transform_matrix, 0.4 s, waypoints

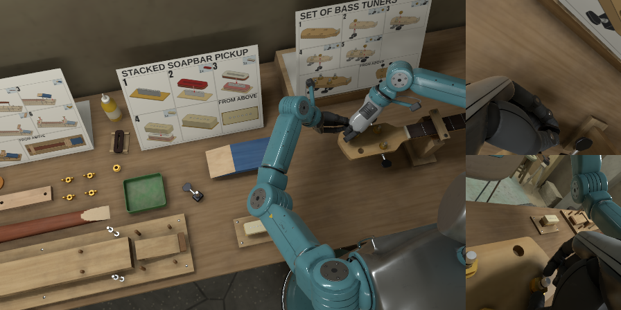R 460 -13 156, -1 2 -100, -45 89 3, 14, tips 18 26 107, 17 68 108, 6 44 74. L 507 -15 132, -23 -97 -11, 0 -11 99, 0, tips 16 -39 124, 25 -54 125, 7 -54 126. Base. Camera 51 449 1273, 35 -8 -93, -22 -98 0
right matrix: -0.892 -0.451 -0.013 0.460 -0.451 0.892 0.023 -0.013 0.001 0.027 -1.000 0.156; gripper: 0.014; thumb: 0.018 0.026 0.107; index: 0.017 0.068 0.108; middle: 0.006 0.044 0.074
left matrix: 0.973 -0.001 -0.230 0.507 -0.229 -0.114 -0.967 -0.015 -0.026 0.993 -0.111 0.132; gripper: 0.000; thumb: 0.016 -0.039 0.124; index: 0.025 -0.054 0.125; middle: 0.007 -0.054 0.126
base: 0.000 0.000 0.000

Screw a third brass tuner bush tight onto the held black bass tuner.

right matrix: -0.303 -0.953 -0.022 0.457 -0.953 0.303 0.007 -0.012 0.000 0.024 -1.000 0.154; gripper: 0.008; thumb: 0.018 0.031 0.107; index: 0.017 0.063 0.108
left matrix: 0.973 0.000 -0.230 0.507 -0.228 -0.114 -0.967 -0.015 -0.026 0.994 -0.111 0.132; thumb: 0.020 -0.054 0.119; index: 0.022 -0.047 0.122; middle: 0.006 -0.045 0.121
